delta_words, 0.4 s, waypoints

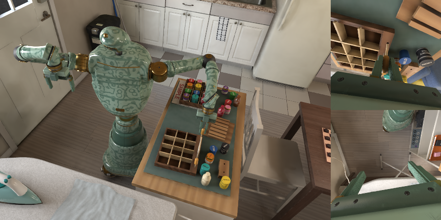R -497 812 956, 0 100 0, 99 0 -11, 110. L 285 1026 877, -10 92 -39, 97 0 -24, 17. Base. Camera 1149, 5 70 71, 100 -6 0

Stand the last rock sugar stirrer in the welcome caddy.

L right 1 down 8 tipaway 0 close 3 B500500500
